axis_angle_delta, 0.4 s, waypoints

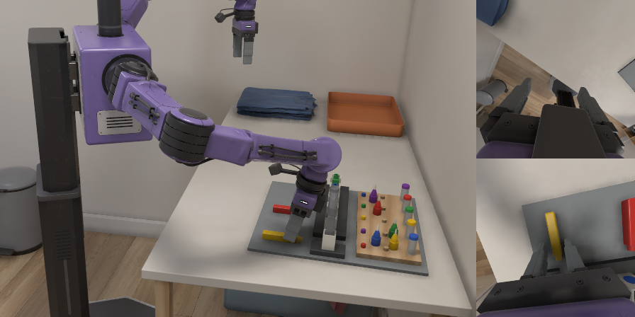R 404 -451 838, -21 12 -97, 51 86 0, 35. L 501 241 1102, 0 0 -100, 0 -100 0, 94. Base. Camera -106 -1523 1506, 30 87 -38, 95 -31 4

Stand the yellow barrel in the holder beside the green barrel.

right position: 0.0 0.0 -1.2; rotation: -0.37 -0.93 -0.03 0.5; gripper: 0.4
left position: 0.0 0.0 0.0
base: 0.0 0.0 0.0
